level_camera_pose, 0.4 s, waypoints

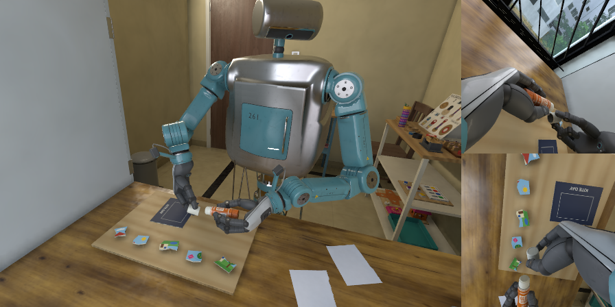R -92 410 562, 54 48 -69, -29 88 38, 9, tips 17 30 124, 16 63 126, 7 45 63. L -16 393 523, -97 6 24, 20 -38 90, 16, tips 15 -30 124, 24 -60 125, 6 -61 125. Base. Camera 1299, 1 39 92, 100 -3 0
R477603390554548431471588538009t500500500i500500500m500500500 L496598381403506524520462590016t500500500i500500500m500500500 B500500500

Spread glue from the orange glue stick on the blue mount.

R487610396549557434429570508000t501525491i504474489 L504599383407523527521472594001t503480493i497511496m500510496
